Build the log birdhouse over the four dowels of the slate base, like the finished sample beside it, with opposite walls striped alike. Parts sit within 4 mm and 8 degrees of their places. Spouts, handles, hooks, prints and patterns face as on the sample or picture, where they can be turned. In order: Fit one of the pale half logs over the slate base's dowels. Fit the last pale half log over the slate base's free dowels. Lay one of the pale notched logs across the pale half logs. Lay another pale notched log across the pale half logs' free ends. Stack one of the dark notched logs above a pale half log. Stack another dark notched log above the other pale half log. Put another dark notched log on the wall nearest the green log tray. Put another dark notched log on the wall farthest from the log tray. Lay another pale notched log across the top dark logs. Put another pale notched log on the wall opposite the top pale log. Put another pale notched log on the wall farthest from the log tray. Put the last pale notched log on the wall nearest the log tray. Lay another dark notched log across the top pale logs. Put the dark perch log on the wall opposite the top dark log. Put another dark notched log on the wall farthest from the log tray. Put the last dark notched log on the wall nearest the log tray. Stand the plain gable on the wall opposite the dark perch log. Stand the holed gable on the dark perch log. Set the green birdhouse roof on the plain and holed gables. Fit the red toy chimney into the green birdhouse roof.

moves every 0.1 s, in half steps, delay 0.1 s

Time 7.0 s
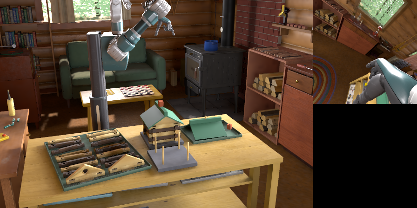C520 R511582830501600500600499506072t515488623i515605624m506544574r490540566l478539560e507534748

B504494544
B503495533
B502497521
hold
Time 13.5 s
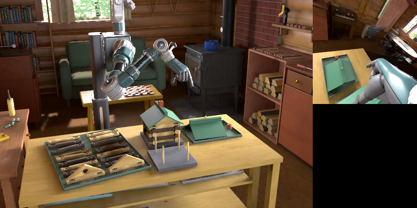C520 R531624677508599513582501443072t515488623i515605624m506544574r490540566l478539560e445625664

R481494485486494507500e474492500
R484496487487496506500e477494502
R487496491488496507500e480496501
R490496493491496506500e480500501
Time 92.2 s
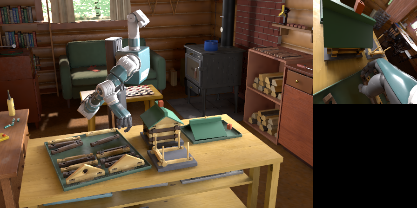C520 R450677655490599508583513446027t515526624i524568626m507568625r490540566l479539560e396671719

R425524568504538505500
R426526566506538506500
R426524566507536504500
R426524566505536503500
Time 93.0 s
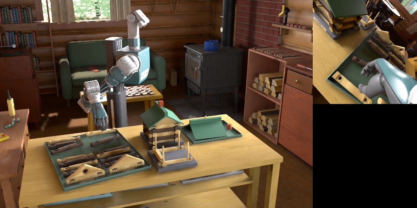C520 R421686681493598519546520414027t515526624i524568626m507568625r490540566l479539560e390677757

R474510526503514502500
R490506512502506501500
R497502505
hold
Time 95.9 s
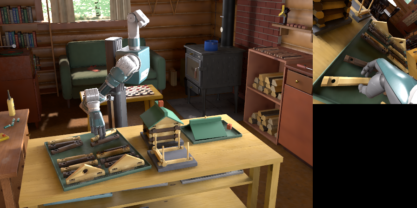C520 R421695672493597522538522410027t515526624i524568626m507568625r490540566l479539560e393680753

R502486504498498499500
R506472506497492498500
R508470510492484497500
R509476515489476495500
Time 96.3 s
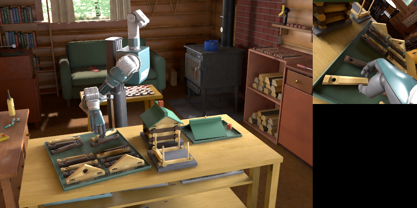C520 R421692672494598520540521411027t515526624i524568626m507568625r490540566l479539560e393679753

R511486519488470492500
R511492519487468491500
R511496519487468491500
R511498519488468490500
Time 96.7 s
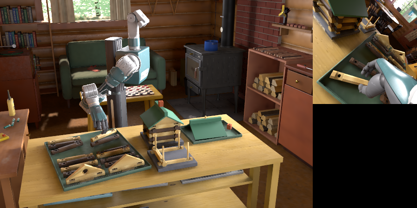C520 R423689675495599510558511419027t515526624i524568626m507568625r490540566l479539560e393679757

R510500518489468491500
R507500514491472492500
R506502509494484494500
R506502506498494496500
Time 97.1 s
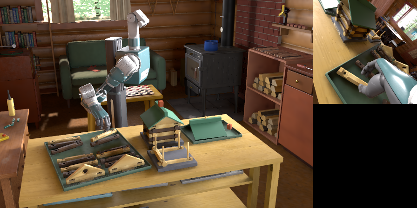C520 R425688678500600501575501433027t515526624i524568626m507568625r490540566l479539560e394680762

hold
hold
hold
R503512502
R504522505502502501500
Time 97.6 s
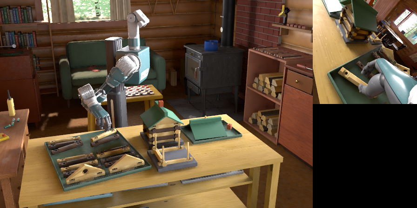C520 R425688679502600500576499436027t515526624i524568626m507568625r490540566l479539560e394680762

R502530504
R503530502501502498500
R502526501
R502520501
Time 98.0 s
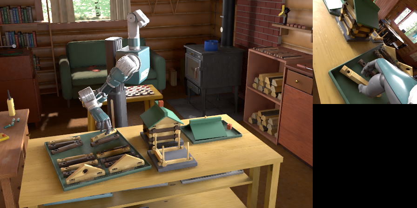C520 R426693679502600501576499435027t515526624i524568626m507568625r490540566l479539560e396682765

R502512501
hold
R503500502499500502500
hold
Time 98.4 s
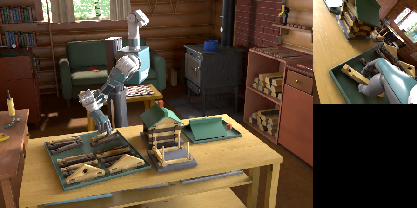C520 R426696679503600501576499435027t515526624i524568626m507568625r490540566l479539560e397683766

hold
R501502503t500503500i499496500m500498500
R501504503t500505500i499494500m500495500
hold
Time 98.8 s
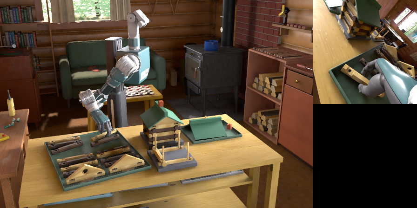C520 R426696679502600501576499435024t515527624i524566626m507567625r490540566l479539560e397683766

Rt500504500i500494500m500495500
Rt500499500i500499500m500495500
Rt501506498i500496498m499498499l500500499e504506483
R502496501t501513497i499495498m499497498r500500497l501500497
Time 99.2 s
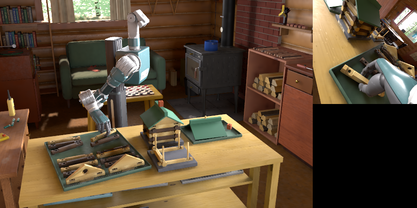C520 R425696679502600501576499435019t515528625i524562626m507563626r490540566l479539560e397683766

R503490499t502519494i499492497m499495497
Rt502517495
R503498502i499491497m500493497r500500497l501500497
R502500504
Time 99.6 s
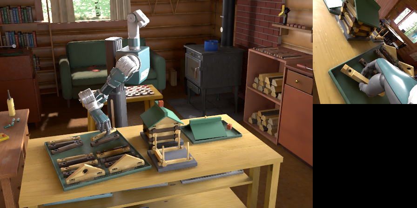C520 R426695679502600501576499435017t515531624i524562625m506563625r490540563l479539557e397683765

Rr500500497
Rr500500497l500500498
R502492501e500490486
R502474501r500501497l500501498e500474486
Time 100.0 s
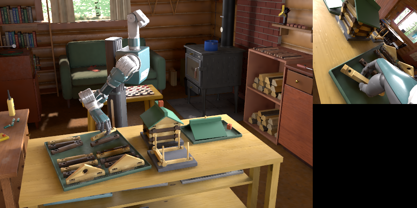C520 R426695679502600501576499435017t515531624i524562625m506563625r491540560l479539554e397683765

R502458501e498458484
R503450502e495452485
R503452502r499501499l500501499e495452485
R503460502e499458487
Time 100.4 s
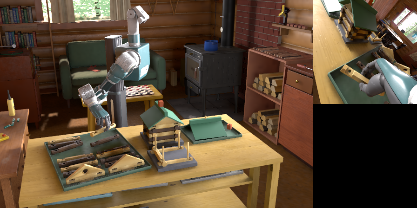C520 R426687679502600501576499435017t515531624i524562625m506563625r491541558l479540552e397676765

R502476501e502470489
Rr500501499l500501499
hold
hold
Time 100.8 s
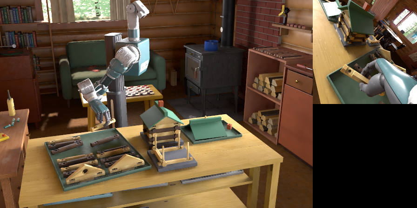C520 R425681679502600501576499435017t515531624i524562625m506563625r490541557l479541552e397669766

hold
hold
R505488496
R508480488500498500500
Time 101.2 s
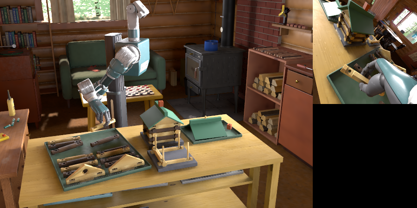C520 R426681679502600501576499435017t515531624i524562625m506563625r490542556l478542551e397669766

R511482476500494500500
R515488462500492500500
R525490440500488500500
R532490421500484500500
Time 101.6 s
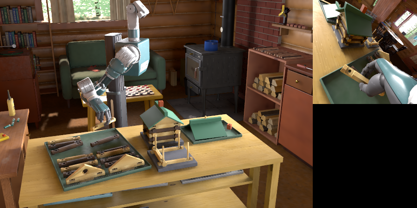C520 R427677672502600501578499438017t515531624i524562625m506563625r490542556l478542551e395668758

R542490410499482502500
R547488406499480502500
R552488410499478502500
R556488414497478501500
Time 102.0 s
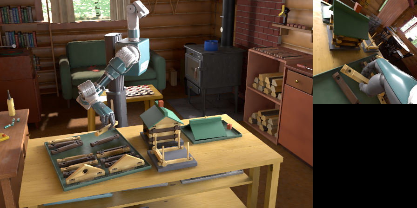C520 R435675653502600502586499449017t515531624i524562625m506563625r490542556l478542551e394664736

R558488421497480501500
R560486427498480499500
R565486433500480500500
R568488439499478502500
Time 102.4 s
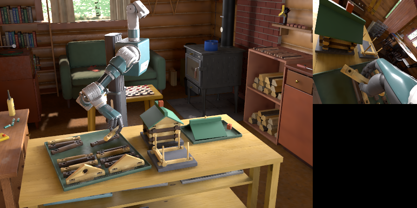C520 R449672634501600502594499465017t515531624i524562625m506563625r490542556l478542551e401655711

R569488445497478501500
R572488451498480499500
R576488456498480499500
R579488463497478501500
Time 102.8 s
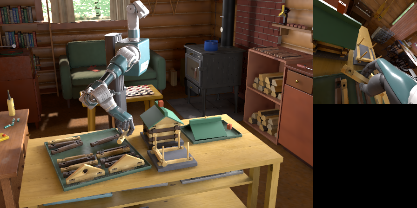C520 R464670623501600502598500480017t515531624i524562625m506563625r490542556l478542551e410647696

R582488470497478501500
R585488476500480500500
R587488483500480500500
R589486488498480499500
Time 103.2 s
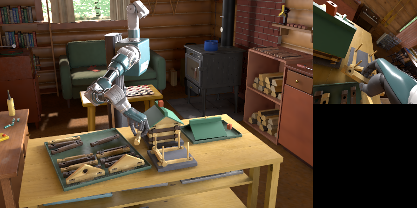C520 R479668617500600502600500494017t515531624i524562625m506563625r490542556l478542551e418640687

R582488498498480499500
R574490503498482499500
R568492506498484499500
R563492510500486500500
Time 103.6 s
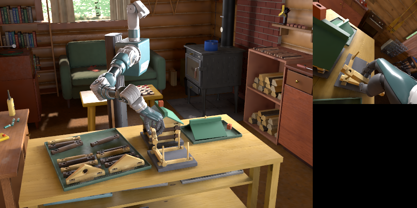C520 R499665614499600500600501509017t515531624i524562625m506563625r490542556l478542551e430627678

R562492511501488498500e567486481
R567492515499486497500
R581492519498484499500
R590494523498482499500
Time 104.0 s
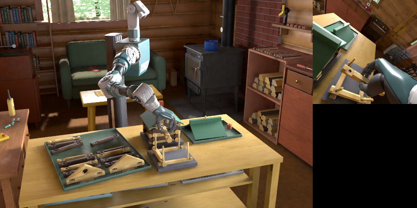C520 R511663615500600501598500518017t515531624i524562625m506563625r490542556l478542551e439624675

R580494523498486499500
R558498521498490499500
R538506518498492499500
R525516514
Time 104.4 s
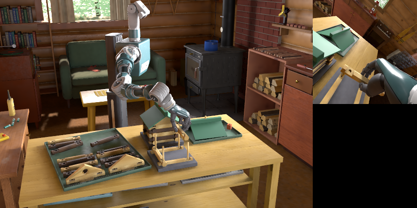C520 R527663618500600500596500528017t515531624i524562625m506563625r490542556l478542551e456627675

R514524511500498500500
R506522509500498500500
R502514508
hold
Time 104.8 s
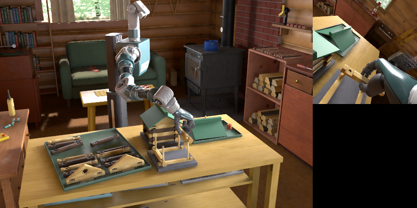C520 R531667619500600500595500530017t515531624i524562625m506563625r490542556l478542551e461629675

hold
hold
R496500507
Rt503515495i498490497r500501499
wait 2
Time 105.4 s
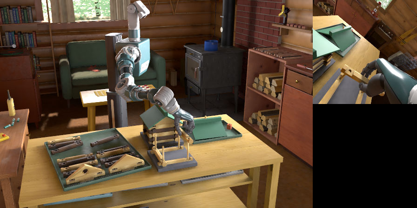C520 R531668619500600500595500530017t515530624i524562625m506563625r490542556l478542551e461629675

R495500508500502500500
R495500508500504500500
R493502507499506497500
R493502507
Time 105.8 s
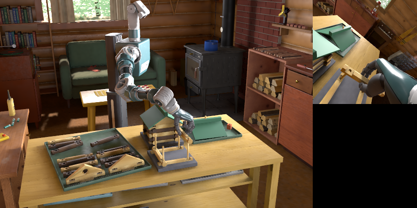C520 R530668619500600501596500529017t515530624i524562625m506563625r490543556l478542551e459630676

R495506508
R497508508500502500500
R497512508
R496510507
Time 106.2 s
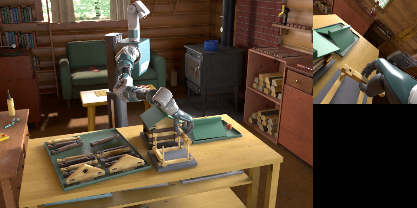C520 R530669619501600501596499527017t515530624i524562625m506563625r490543556l478542551e458631676

hold
hold
hold
R497504505500498500500
R497508505500496500500
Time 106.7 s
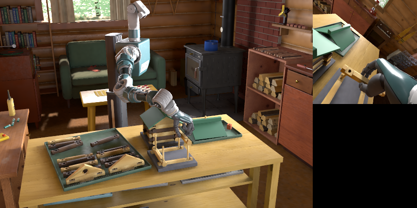C520 R530670619501600501596499527017t515530624i524562625m506563625r490543556l478542551e458631676

R497506508500496500500
R496500507
hold
hold
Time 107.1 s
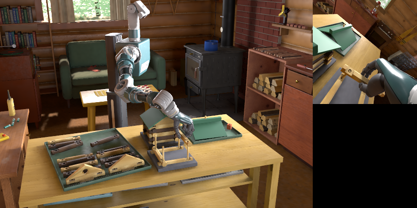C520 R530672619501600501596499529017t515530624i524562625m506562624r490543556l478542551e460631676

R496516507
R496534507
R495552508
R495560508
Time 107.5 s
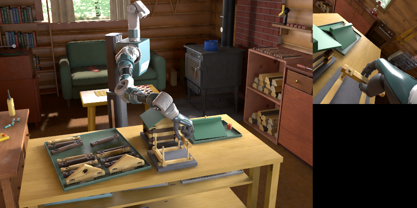C520 R530676619501600501596499529017t515530624i524562625m506562624r490543556l478542551e460633677

R492562509
R492556509
R493540507
R492526509
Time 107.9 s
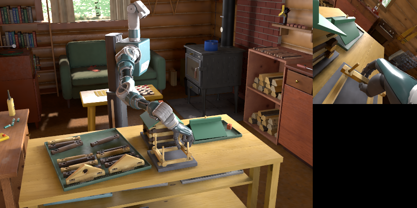C520 R530688619501600501596499529017t515530624i524562625m506563624r490543556l478542551e462637678

R493514510
R495508508
R493504507
hold
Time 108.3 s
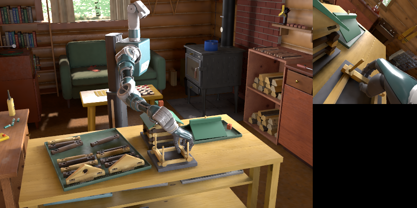C520 R530691619501600501596499529017t515531624i524562625m506563625r490543556l478542551e463638679

hold
R495498508t501508498i499495499m500496499
Rt500499500i500499500m500499500
R496496507i500501500m500501500
Rt500498500i500501500m500502500
Rt500498500i500502500
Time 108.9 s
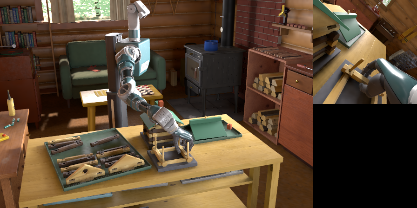C520 R530691619501600501596499529020t515529624i524564626m507564625r490543556l478542551e463637679

Rt500497500i500502500m500502500
Rt500499500i500502499
hold
R496494509i500501500r500500501l500500501
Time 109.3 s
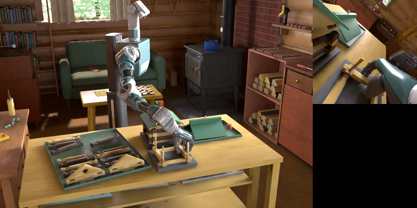C520 R530691619501600501596499529024t515527624i524566625m507567625r490543556l478542551e463637679

R496488509t500499500i500502500m500501500r500498504l500499504
R496468509i500501500r500497505l500499503
R496444509r500498506l501498505
R496418507l500500503
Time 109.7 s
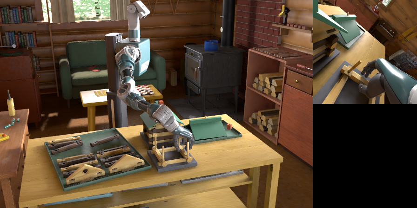C520 R530687619501600501596499529026t515526624i524568625m507567625r490540560l478541554e462637678

R496404507l500500503
R496408507500502500500r500500502l500500502e503458488
R495424508r500500502
R489438510500504500500r500500502
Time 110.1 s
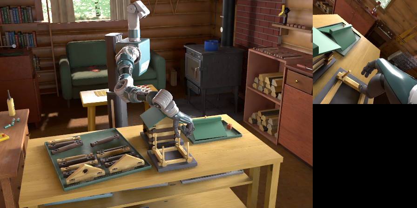C520 R530669619500600501596499529026t515526624i524568625m507568625r490540563l478540558e459631676

R487448513r500500502l500500501
R480456513500506500500
R477462514500508500500
R469468515498510499500l501499501
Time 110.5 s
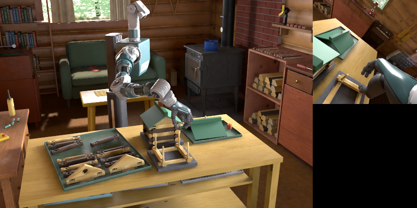C520 R527658621500600501597500525026t515526624i524568625m507568625r490540566l478540559e455627675

R465476518498510499500
R460484522500512500500
R457490522503514499500
R456496524500514500500e441490507
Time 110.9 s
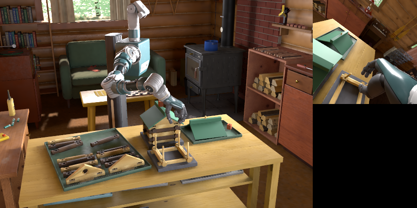C520 R520654623500600500598499518026t515526624i524568625m507568625r490540566l479539560e443624674

R458502525500514500500e450506511
R458508528500514500500e457524515
R454510527500516500500
R447510527500516500500
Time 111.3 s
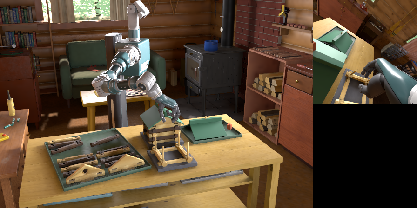C520 R511654627501600500600499507026t515526624i524568625m507568625r490540566l479539560e431624677

R431512534500522500500
R411518542502528501500
R398522546502534501500
R396522547500534500500e441570572
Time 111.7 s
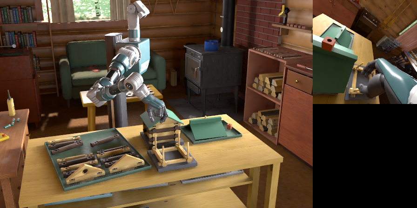C520 R496658634501600501599499489026t515526624i524568625m507568625r490540566l479539560e421640686

R396522547500534500500e437554576
R396522547502534501500e437542578
R398522546502534501500e446538579
R400522547502534501500
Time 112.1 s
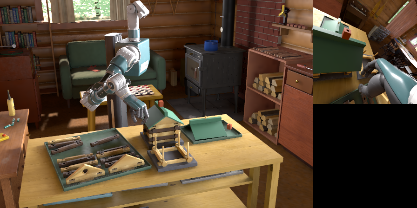C520 R473662643502600501593499464026t515526624i524568625m507568625r490540566l479539560e407653703

R400524547501534503500
R400522544501532503500
R406522542502530501500
R418520538500528500500
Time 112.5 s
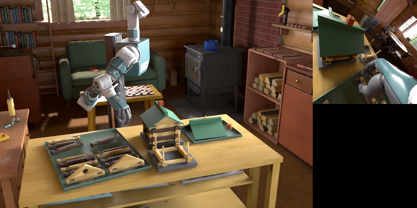C520 R452667652501600501582500442026t515526624i524568625m507568625r490540566l479539560e398661723

R434520531500522500500
R446520524502518501500
R456522519502516501500
R463526517499514502500
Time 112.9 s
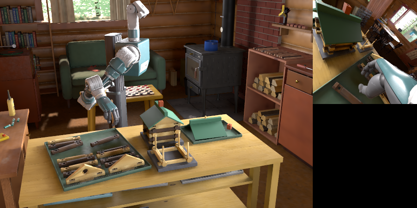C520 R438671659501600501571500430026t515526624i524568625m507568625r490540566l479539560e395665738

R470532514499510502500
R475536513500508500500
R482542510500506500500
R487544508500506500500
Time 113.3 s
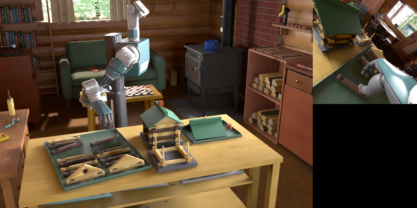C520 R431679661501600501566500425026t515526624i524568625m507568625r490540566l479539560e396668749

R494542506
R498538503
R501528503
R501514503
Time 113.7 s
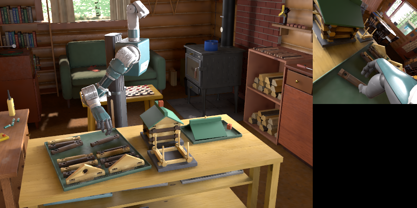C520 R430686662501600501564500424026t515526624i524568625m507568625r490540566l479539560e397670753

hold
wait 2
R502512501500502500500
R502526501
R502534501
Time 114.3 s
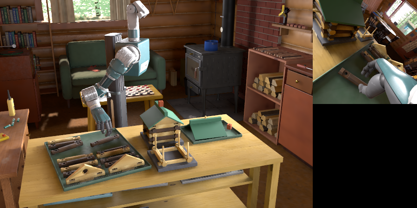C520 R430688662501600501564500423026t515526624i524568625m507568625r490540566l479539560e398670754

R501534503
R502530501
R503524502
R503514502
